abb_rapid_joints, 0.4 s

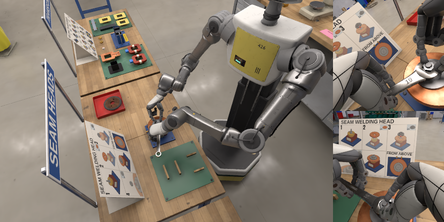R joints 2 28 -20 123 12 -64 71, 570 -224 137, 24 53 -81, 91 -40 1, 6, tips 16 33 134, 18 63 134, 7 47 76, -11 44 68. L joints 56 15 -69 87 36 -59 45, 632 -144 123, -6 -6 -100, -77 64 1, 15, tips 16 -33 134, 25 -64 135, 6 -64 136, -11 -65 131. Torso joints 858. Base. Camera 927 370 1121, -35 -49 -80, -75 65 -7
T_ROB_R: MoveAbsJ [2.1,28.5,-20.5,123.0,12.1,-64.3,71.2], vmax, fine, tool0;
T_ROB_R: g_MoveTo 5.6;
T_ROB_R: Set_thumb [15.7,33.2,134.4];
T_ROB_R: Set_index [17.6,63.0,133.7];
T_ROB_R: Set_middle [6.8,47.0,75.6];
T_ROB_R: Set_ring [-11.0,43.9,67.5];
T_ROB_L: MoveAbsJ [56.3,15.0,-69.2,86.5,35.7,-58.6,45.3], vmax, fine, tool0;
T_ROB_L: g_MoveTo 14.7;
T_ROB_L: Set_thumb [15.7,-33.2,134.0];
T_ROB_L: Set_index [24.8,-64.3,135.3];
T_ROB_L: Set_middle [6.3,-63.9,135.5];
T_ROB_L: Set_ring [-11.1,-65.0,131.3];
Set_torso [857.9];
Set_base [0.0,0.0,0.0];

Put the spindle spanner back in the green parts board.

T_ROB_R: MoveAbsJ [2.5,28.6,-20.3,123.7,12.2,-65.6,71.4], vmax, fine, tool0;
T_ROB_R: g_MoveTo 29.5;
T_ROB_R: Set_thumb [12.7,15.3,134.4];
T_ROB_R: Set_index [15.7,86.6,135.3];
T_ROB_R: Set_middle [6.8,46.8,78.4];
T_ROB_R: Set_ring [-11.0,43.8,71.3];
T_ROB_L: MoveAbsJ [56.3,15.1,-69.2,86.8,35.6,-58.8,45.4], vmax, fine, tool0;
T_ROB_L: g_MoveTo 0.0;
T_ROB_L: Set_thumb [16.7,-49.2,128.8];
T_ROB_L: Set_index [23.5,-54.9,132.2];
T_ROB_L: Set_middle [5.7,-57.7,133.4];
T_ROB_L: Set_ring [-11.1,-63.0,130.3];
Set_base [-0.1,0.1,0.0];
